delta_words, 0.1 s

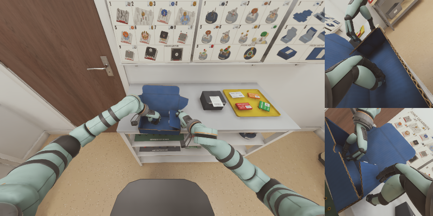R 93 480 322, -6 91 42, -38 -41 83, 45, tips 13 11 104, 17 68 105, 3 68 105. L -43 536 343, 0 100 1, -98 0 -19, 0, tips 12 -35 103, 17 -43 104, 3 -43 104. Base. Head 0 45. Camera 549, 0 76 65, 100 0 0

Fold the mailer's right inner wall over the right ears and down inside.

R left 4 down 1 away 2 tipnear 1 ccw 9t500500500i500500500m500499500 L left 1 down 8 tipaway 0 open 1t501495499i500502499m500500500
